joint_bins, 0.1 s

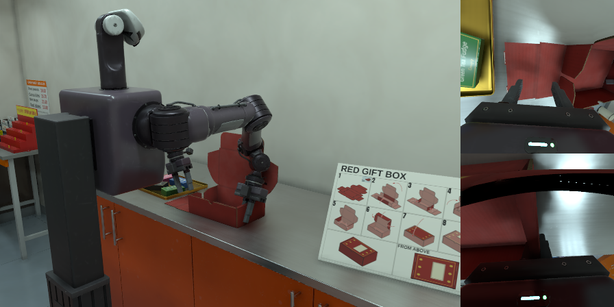R joints 93 4 -130 61 -72 42 139, 473 -98 26, -44 -2 -90, 6 -100 -1, 9. L joints 95 59 -114 97 -56 15 133, 488 242 62, 2 -34 -94, 5 -94 34, 60. Torso joints 834. Base. Camera -594 -1089 620, 69 68 -24, 70 -72 -2

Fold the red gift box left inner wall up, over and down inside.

128 128 128 128 128 128 128 0 128 128 128 128 128 128 128 139 128 128 128 128
